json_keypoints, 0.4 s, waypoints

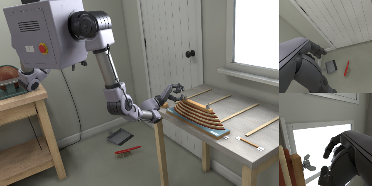R 476 -402 156, 37 -92 -14, 61 12 78, 7, tips 15 30 108, 22 62 109, 5 43 74, -11 40 66, -27 37 59. L 459 354 294, 1 0 -100, -100 1 -1, 96, tips 15 12 123, 26 -105 124, 5 -106 125, -16 -106 122, -39 -100 104. Base. Camera -684 -852 661, 78 51 -36, 50 -86 -13
{"right": {"points": [431.5, -291.8, 173.3, 467.1, -403.8, 145.5, 483.9, -400.4, 167.0], "thumb": [15.2, 30.4, 108.2], "index": [22.3, 62.4, 109.1], "middle": [5.0, 43.2, 73.9], "ring": [-11.3, 40.2, 65.7], "little": [-27.0, 37.4, 59.1]}, "left": {"points": [458.5, 353.6, 413.7, 401.4, 354.7, 293.3, 517.4, 353.0, 294.1], "thumb": [15.0, 12.2, 123.0], "index": [25.9, -105.4, 124.4], "middle": [5.0, -106.2, 125.3], "ring": [-16.1, -106.3, 121.7], "little": [-39.3, -100.2, 103.7]}, "base": [0.0, 0.0, 0.000]}

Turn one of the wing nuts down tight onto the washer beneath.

{"right": {"points": [432.5, -333.6, 226.3, 474.5, -421.0, 154.3, 496.2, -420.2, 171.3], "thumb": [15.0, 29.9, 107.9], "index": [21.9, 62.4, 109.1], "middle": [5.0, 43.3, 74.0], "ring": [-11.3, 40.2, 66.1], "little": [-27.3, 37.3, 58.9]}, "left": {"points": [458.7, 353.4, 413.6, 401.6, 354.5, 293.1, 517.6, 352.9, 294.0], "thumb": [15.0, 12.0, 123.1], "little": [-39.7, -100.1, 103.8]}, "base": [-0.1, -0.2, 0.000]}
